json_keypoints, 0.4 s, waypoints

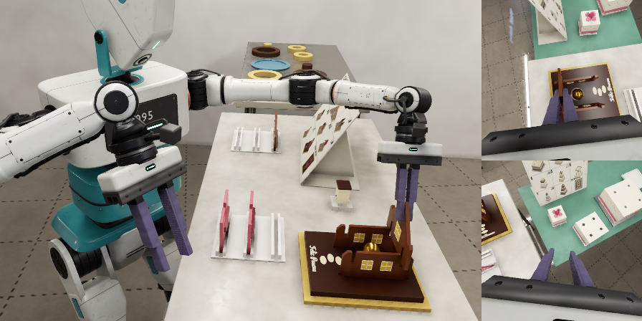R 509 -199 268, 40 3 -91, 9 -100 0, 40. L 672 328 173, 26 -30 -92, -76 -65 0, 8. Base. Camera 959 -519 736, -61 64 -47, 72 70 2
{"right": {"points": [460.5, -202.7, 378.1, 506.3, -169.0, 268.3, 511.7, -228.5, 268.6]}, "left": {"points": [640.7, 363.5, 282.8, 661.2, 318.8, 172.5, 682.2, 336.9, 172.5]}, "base": [0.0, 0.0, 0.000]}

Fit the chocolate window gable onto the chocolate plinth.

{"right": {"points": [460.3, -202.7, 378.2, 506.2, -169.1, 268.4, 511.6, -228.5, 268.7]}, "left": {"points": [640.3, 363.4, 254.2, 663.9, 321.2, 143.9, 679.0, 334.3, 144.0]}}
